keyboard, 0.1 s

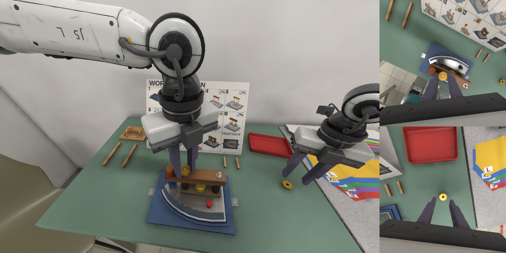R 335 374 212, 0 100 0, 88 0 -47, 43. L -13 281 181, 0 100 0, 87 0 49, 27. Base. Camera 444, 0 63 78, 100 0 0

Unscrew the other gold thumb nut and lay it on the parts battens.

R> a1 r6 s1 e4 L> q12 x26
